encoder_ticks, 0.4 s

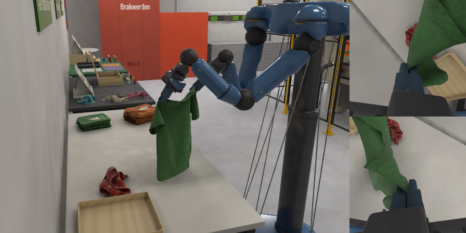R joints -37 21 129 -33 -112 -18, 518 -30 420, 69 -12 -72, 34 -82 47, 6. L joints -7 44 90 15 -105 -134, 705 86 421, 44 -31 -85, -41 77 -49, 3. Torso joints 788. Base. Camera 1067 1439 800, -28 -91 -31, -96 30 0
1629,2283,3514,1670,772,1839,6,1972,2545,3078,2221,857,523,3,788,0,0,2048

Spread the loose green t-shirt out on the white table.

1629,2283,3515,1670,772,1838,0,1972,2545,3078,2220,857,522,5,789,0,0,2048
